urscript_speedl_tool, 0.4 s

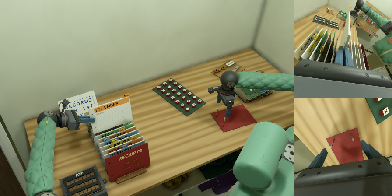R 410 1276 1229, 0 100 0, -23 0 97, 102. L -268 1143 1029, 88 34 34, 43 -21 -88, 5. Base. Camera 1388, 0 70 72, 100 1 0

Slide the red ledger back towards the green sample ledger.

speedl(in_tool([-0.044, 0.048, -0.079, 0.00, 0.01, 1.03]), a=5) # right
rq_move(18) # right
speedl(in_tool([0.120, 0.021, 0.083, -0.07, -0.02, -0.22]), a=5) # left
rq_move(255) # left
set_base([0.000, 0.000, 0.000])
